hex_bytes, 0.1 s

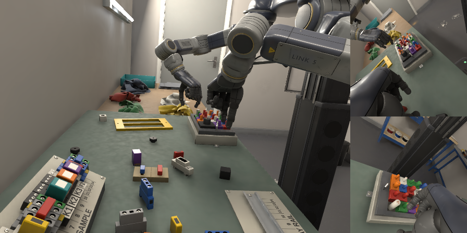R 78 224 988, 1 100 0, 94 -1 -34, 26, tips 15 18 125, 15 75 125, 7 44 74, -10 40 65, -21 40 59. L 149 177 620, 0 100 0, 6 0 -100, 21, tips 15 -21 124, 15 -72 126, 6 -43 74, -10 -40 66, -21 -39 60. Base. Camera 1179, 2 28 96, 100 -8 0

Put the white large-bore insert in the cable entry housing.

7CA7888087F480E8F1BA5800800800800800800800800800800800800800800800800800800800800800C6D800800800800800800800800800800800800800800800800800800
